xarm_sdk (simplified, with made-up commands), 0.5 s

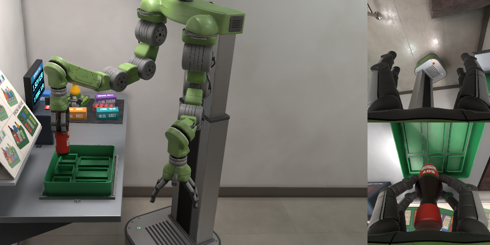R 564 -22 207, -1 -1 -100, 43 90 -1, 38, tips 19 -27 145, 18 27 146, -18 26 146, -18 -26 145. L 323 488 125, 0 0 -100, 79 -62 0, 126, tips 18 74 147, 18 -74 147, -18 -74 147, -18 74 147. Base. Camera 938 1430 968, -50 -75 -44, -85 52 8
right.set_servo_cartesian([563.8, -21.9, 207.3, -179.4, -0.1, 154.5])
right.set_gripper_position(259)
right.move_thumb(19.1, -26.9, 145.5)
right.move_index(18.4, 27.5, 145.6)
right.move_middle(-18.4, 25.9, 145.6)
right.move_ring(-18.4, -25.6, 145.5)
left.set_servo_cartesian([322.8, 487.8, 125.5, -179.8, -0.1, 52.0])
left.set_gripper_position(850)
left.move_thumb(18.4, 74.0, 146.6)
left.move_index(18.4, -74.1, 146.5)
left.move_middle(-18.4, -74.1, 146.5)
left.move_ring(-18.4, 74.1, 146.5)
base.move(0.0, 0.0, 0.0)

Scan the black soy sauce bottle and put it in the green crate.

right.set_servo_cartesian([605.5, 83.7, 187.5, -180.1, 0.2, 154.6])
right.set_gripper_position(158)
right.move_thumb(18.5, -1.2, 135.2)
right.move_index(20.4, -10.5, 128.6)
right.move_middle(-16.4, -11.1, 128.6)
right.move_ring(-16.4, 11.4, 128.5)
left.set_servo_cartesian([322.6, 488.0, 125.4, -179.8, -0.1, 52.0])
base.move(0.1, 0.1, 0.0)
